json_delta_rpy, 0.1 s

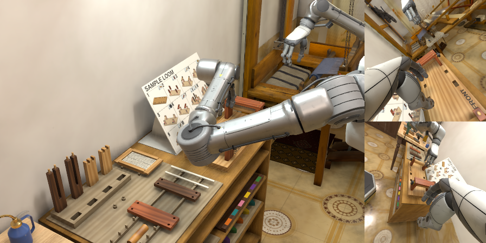R 648 -269 1003, 0 0 -100, 12 99 0, 43, tips 14 21 134, 25 80 136, 7 80 135, -11 43 71. L 612 150 924, 3 -2 -100, -39 92 -3, 58, tips 13 -14 134, 26 -88 135, 7 -88 135, -11 -43 71. Base. Camera -424 1069 1678, 71 -49 -51, -58 -82 -2

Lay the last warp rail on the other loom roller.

{"right": {"position": {"x": 0.0, "y": 0.3, "z": 0.1}, "grip": 0.42}, "left": {"position": {"x": -9.7, "y": 22.4, "z": -0.3}}}
